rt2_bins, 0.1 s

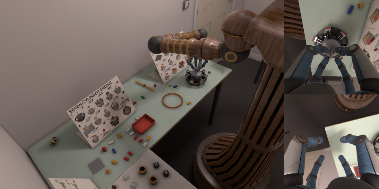R 516 -322 928, 0 0 -100, 71 70 0, 83, tips 0 -51 178, 52 0 179, 0 51 178, -52 0 179. L 538 -9 945, 0 1 -100, 48 88 1, 38, tips 0 29 179, 29 0 179, 0 -28 179, -29 0 179. Base. Camera -408 981 1965, 64 -32 -70, -52 -85 -9

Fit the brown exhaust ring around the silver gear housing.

0 128 128 128 128 128 128 147 128 128 128 128 128 128 128 128 128 128 128 128 128 128 134 127 129 128 206 128 128 128 128 128 128 128 128 128 128 128 128 128 128 128
